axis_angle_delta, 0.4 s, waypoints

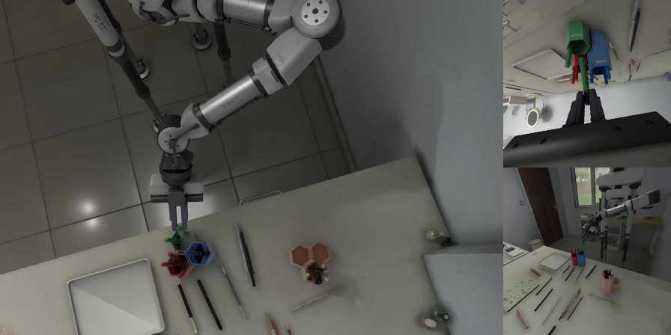R 686 -189 190, 68 -38 -63, 42 90 -9, 11. Camera 832 -70 1258, -17 8 -98, 45 89 -1

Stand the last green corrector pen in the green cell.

position: -0.2 0.0 -7.2; rotation: -0.92 0.37 -0.09 0.3; gripper: 0.0
